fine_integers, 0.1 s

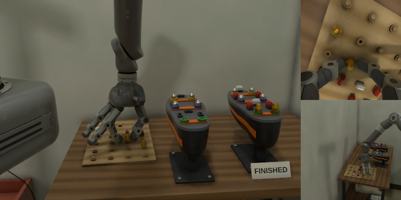R 609 67 35, -5 4 -100, -78 62 7, 23, tips 0 -25 176, 30 124 157, 0 22 178, -30 125 157. Base. Camera -159 -379 427, 86 40 -30, 41 -91 -3
60899,6706,3507,13502,-28055,-974,2347,0,-2453,17569,3034,12448,15724,0,2224,17789,-3034,12483,15666,0,0,0

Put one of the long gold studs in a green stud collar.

60901,6695,3491,13509,-28070,-961,1701,0,-1953,17569,3034,12383,15797,0,1724,17789,-3034,12492,15657,-8,-1,0
